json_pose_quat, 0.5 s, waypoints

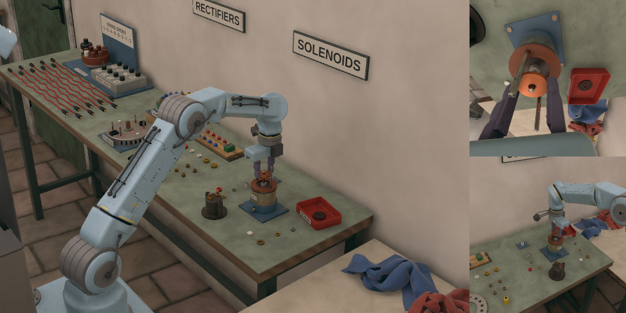R 677 88 133, 0 -1 -100, 100 0 0, 39. Camera -399 -1164 1080, 53 70 -48, 79 -61 -1
{"arm": {"position": [0.677, 0.088, 0.133], "rotation": [0.001, 0.707, 0.707, -0.004], "gripper": 0.039}}

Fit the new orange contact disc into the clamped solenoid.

{"arm": {"position": [0.677, 0.089, 0.120], "rotation": [0.002, 0.707, 0.707, -0.003], "gripper": 0.032}}
